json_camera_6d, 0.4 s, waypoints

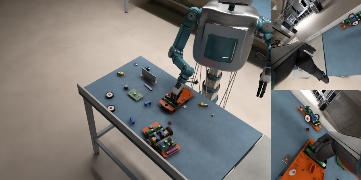R 277 70 1835, -3 74 68, -72 46 -53, 10, tips 15 32 124, 24 58 126, 7 58 125. L 721 -7 1537, 0 72 69, 38 -64 67, 96, tips 15 12 123, 21 -106 124, 4 -106 125. Base. Camera 1389, 0 -72 -69
{"right": {"position": [0.277, 0.070, 1.835], "rotation": [0.697, 0.499, -0.516, -0.717, 0.457, -0.526], "gripper": 0.010, "thumb": [0.015, 0.032, 0.124], "index": [0.024, 0.058, 0.126], "middle": [0.007, 0.058, 0.125]}, "left": {"position": [0.721, -0.007, 1.537], "rotation": [-0.924, -0.262, 0.277, 0.381, -0.641, 0.666], "gripper": 0.096, "thumb": [0.015, 0.012, 0.123], "index": [0.021, -0.106, 0.124], "middle": [0.004, -0.106, 0.125]}, "base": [0.000, 0.000, 0.000]}

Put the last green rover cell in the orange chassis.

{"right": {"position": [0.277, 0.070, 1.836], "rotation": [0.697, 0.499, -0.516, -0.717, 0.457, -0.526], "gripper": 0.005, "thumb": [0.015, 0.036, 0.124], "index": [0.024, 0.055, 0.126], "middle": [0.007, 0.056, 0.125]}, "left": {"position": [0.720, -0.008, 1.537], "rotation": [-0.925, -0.261, 0.277, 0.381, -0.641, 0.666], "gripper": 0.096, "thumb": [0.015, 0.012, 0.123], "index": [0.021, -0.106, 0.124], "middle": [0.004, -0.106, 0.125]}, "base": [0.000, 0.000, 0.000]}
